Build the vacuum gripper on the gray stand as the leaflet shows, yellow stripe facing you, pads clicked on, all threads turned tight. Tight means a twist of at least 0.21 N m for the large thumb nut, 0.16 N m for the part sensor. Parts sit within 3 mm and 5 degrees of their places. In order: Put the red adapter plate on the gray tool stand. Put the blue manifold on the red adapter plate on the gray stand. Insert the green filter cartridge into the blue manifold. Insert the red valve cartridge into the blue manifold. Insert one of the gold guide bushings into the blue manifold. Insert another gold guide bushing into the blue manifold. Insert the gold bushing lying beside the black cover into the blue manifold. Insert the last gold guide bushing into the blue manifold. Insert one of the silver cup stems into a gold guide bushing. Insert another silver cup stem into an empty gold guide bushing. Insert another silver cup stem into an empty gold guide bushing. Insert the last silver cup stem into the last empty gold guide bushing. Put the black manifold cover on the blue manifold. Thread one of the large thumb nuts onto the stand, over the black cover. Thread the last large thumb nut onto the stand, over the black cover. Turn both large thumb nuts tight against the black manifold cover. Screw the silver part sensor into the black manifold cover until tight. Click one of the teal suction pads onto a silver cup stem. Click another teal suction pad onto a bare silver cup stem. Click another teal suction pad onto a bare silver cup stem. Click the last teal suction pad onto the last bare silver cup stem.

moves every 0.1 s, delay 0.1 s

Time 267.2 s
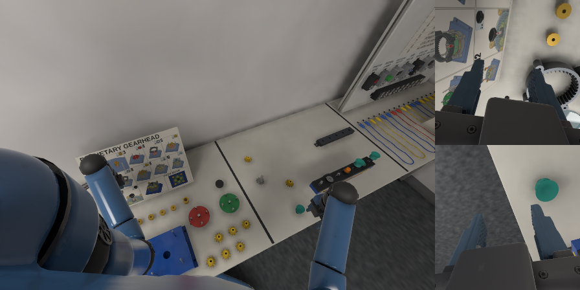C552 R595699314501600500475500597058e562652242 L398693336500600500540500408058e443652272

B488513500
B491510500
B494506500
hold
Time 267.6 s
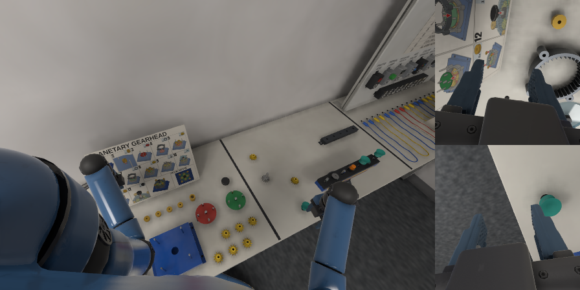C552 R595699314501600500475500597058e562652242 L398693336500600500540500408058e443652272

hold
hold
hold
hold
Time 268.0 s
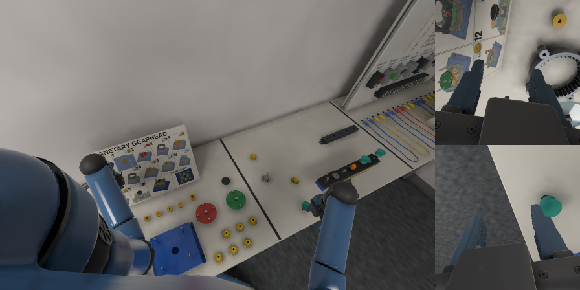C552 R594700314500600500475500597058e560652242 L397693336500600500540500408058e441652272

hold
R502500512500502500500 L495489500501500501500
R506503527500503500500 L490477501503500502500
R508509538500504500500 L479472503505500504500
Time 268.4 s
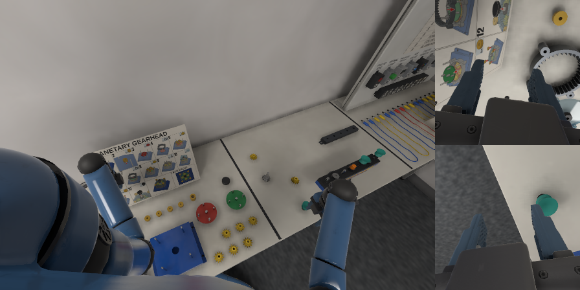C551 R596700320500600500477500597058e564650248 L396688336498600502540503408058e442652273

R509514542500505500500 L467474505506500505500
R507516533500505500500 L456484504
R503515519501504500500 L449496503499500500500
R500508507 L449508502495499497500
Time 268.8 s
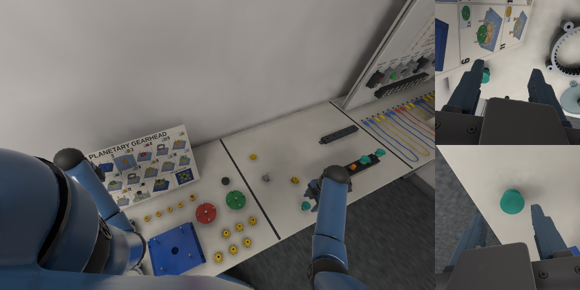C552 R599707333500600499484501599058e567645260 L376681337495600506540508409058e431649279

R499501501 L452517500493499495500
L456525500496500496500
L460531502499500499500
L466538503
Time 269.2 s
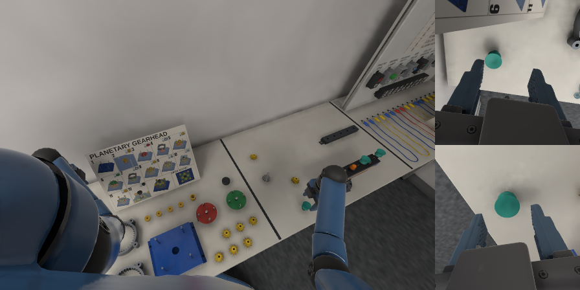C552 R599707334500600500484500599058e568645260 L357692338501600500541500409058e418643287

L473540502
L483534501
R500500500 L491525500
L497514500
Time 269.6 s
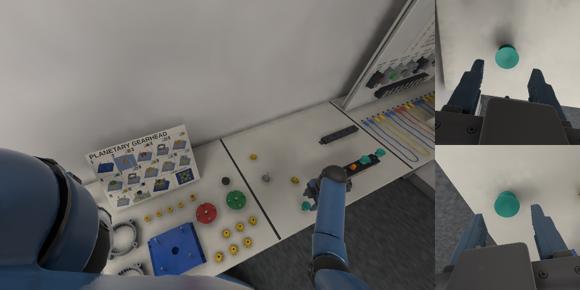C552 R599708334500600500484500599058e568645260 L348707339500600500541500409058e411638290

hold
hold
hold
hold
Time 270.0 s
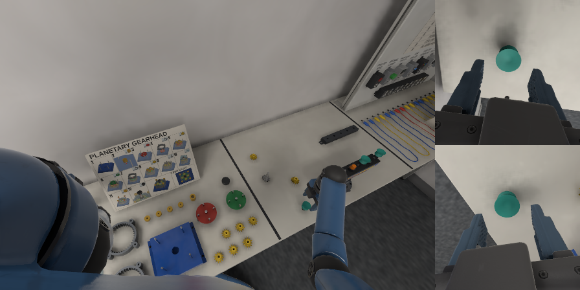C552 R599708334500600500484500599058e568645260 L348708339500600500541500409058e411638290

hold
R500510500 L500511500
R500521499 L501521499
R500524499 L501523499
